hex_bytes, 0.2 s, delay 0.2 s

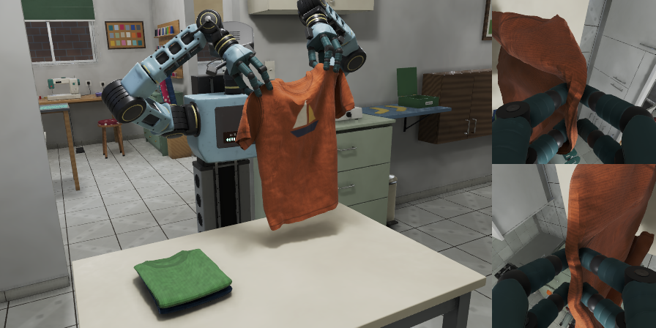R 37 104 1056, 59 74 -34, -22 55 81, 0, tips 18 -5 132, 19 9 131, -19 9 132, -19 -6 133. L 224 62 1142, 13 80 -59, 51 -56 -65, 0, tips 18 8 132, 19 -7 133, -19 -6 133, -19 9 133. Base. Camera 548, -1 27 96, 100 4 0

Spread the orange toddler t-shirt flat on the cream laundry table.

7DF7BF7717E08B6771FEF8008008008008008008008008008008008008277D97FB81679F8A2FFF800800800800800800800800800800800800800800800
